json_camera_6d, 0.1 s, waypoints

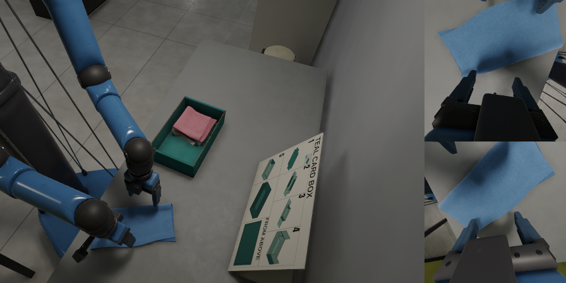R -281 284 852, -2 51 86, 92 34 -18, 80. L -222 179 933, -10 68 72, -92 -34 19, 80. Base. Camera 934, 6 -60 -80
{"right": {"position": [-0.281, 0.284, 0.852], "rotation": [0.382, -0.794, 0.473, 0.924, 0.338, -0.179], "gripper": 0.080}, "left": {"position": [-0.222, 0.179, 0.933], "rotation": [-0.375, 0.645, -0.666, -0.921, -0.340, 0.190], "gripper": 0.080}, "base": [0.000, 0.000, 0.000]}

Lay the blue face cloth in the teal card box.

{"right": {"position": [-0.257, 0.288, 0.864], "rotation": [0.150, -0.836, 0.527, 0.987, 0.154, -0.038], "gripper": 0.080}, "left": {"position": [-0.236, 0.196, 0.932], "rotation": [-0.129, 0.647, -0.751, -0.987, -0.155, 0.036], "gripper": 0.080}, "base": [0.000, 0.000, 0.000]}
